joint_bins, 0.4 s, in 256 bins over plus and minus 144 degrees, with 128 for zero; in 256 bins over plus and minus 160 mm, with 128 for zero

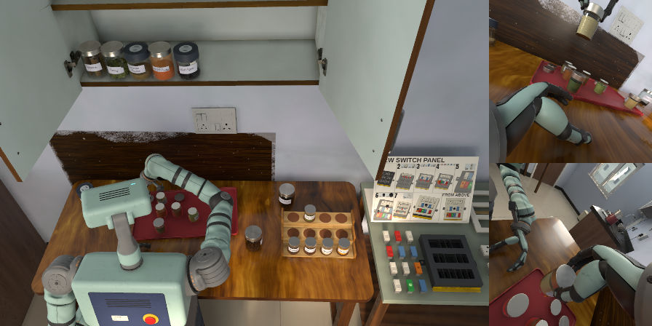R joints 88 23 -48 84 120 -94 -2, 476 100 943, 1 0 -100, -24 97 0, 40, tips 13 12 104, 17 65 105, 3 64 106. L joints -21 11 -15 128 61 -34 34, 347 85 748, 24 -91 -34, -97 -26 0, 66, tips 13 0 105, 18 -79 106, 3 -78 105. Torso joints 165. Base. Camera -560 -409 2267, 68 5 -73, 4 -100 -4

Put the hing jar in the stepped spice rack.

121 148 131 147 121 134 146 80 128 128 128 128 128 128 128 128 128 128 128 128 128 128 128 128 209 128 128 128 128 128 128 128 128 128 128 128 128 128
